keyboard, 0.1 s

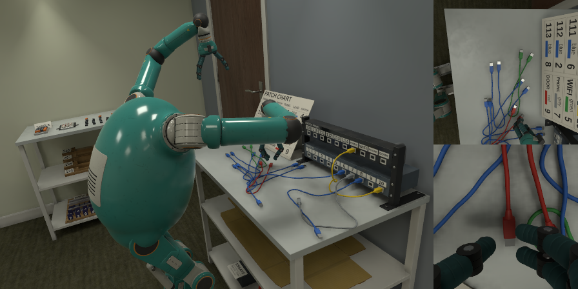R 189 563 1275, -1 100 5, -94 -2 35, 17, tips 0 -18 146, 12 17 147, -12 17 147. L -39 179 1493, 12 98 14, 94 -15 30, 126, tips 0 75 145, 12 -74 147, -12 -74 147. Base. Camera 1413, -4 35 94, 99 11 0

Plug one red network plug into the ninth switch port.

R> f6 x16 thumb 0 9 -4 index 0 -7 -2 middle 0 -8 -2
